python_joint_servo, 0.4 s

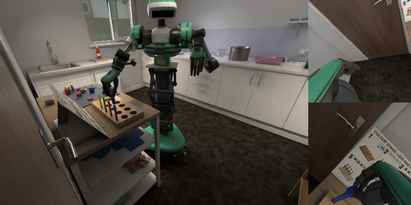R joints 59 13 -43 66 10 -83 55, 663 -148 1046, 5 -3 -100, 90 -42 6, 0, tips 16 40 124, 23 55 125, 6 53 125, -10 43 56, -22 42 51. L joints 19 40 0 132 39 -104 27, 419 267 1128, 0 0 -100, -100 0 0, 96, tips 15 12 123, 21 -106 124, 4 -106 125, -13 -107 122, -28 -104 102. Torso joints 376. Base. Camera 1271 239 1347, -86 -22 -46, -23 97 -3
right.servo_j([1.024, 0.226, -0.749, 1.155, 0.175, -1.457, 0.952])
right.gripper.move(0.000)
right.move_thumb(0.016, 0.040, 0.124)
right.move_index(0.023, 0.055, 0.125)
right.move_middle(0.006, 0.053, 0.125)
right.move_ring(-0.010, 0.043, 0.056)
right.move_little(-0.022, 0.042, 0.051)
left.servo_j([0.329, 0.704, 0.006, 2.310, 0.687, -1.816, 0.465])
left.gripper.move(0.096)
left.move_thumb(0.015, 0.012, 0.123)
left.move_index(0.021, -0.106, 0.124)
left.move_middle(0.004, -0.106, 0.125)
left.move_ring(-0.013, -0.107, 0.122)
left.move_little(-0.028, -0.104, 0.102)
torso.move(0.376)
base.move(0.000, 0.000, 0.000)

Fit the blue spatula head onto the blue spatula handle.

right.servo_j([1.012, 0.221, -0.754, 1.131, 0.167, -1.427, 0.959])
right.move_thumb(0.017, 0.054, 0.119)
right.move_index(0.023, 0.048, 0.122)
right.move_middle(0.006, 0.044, 0.121)
right.move_little(-0.021, 0.042, 0.051)
left.servo_j([0.334, 0.703, 0.001, 2.306, 0.686, -1.815, 0.465])
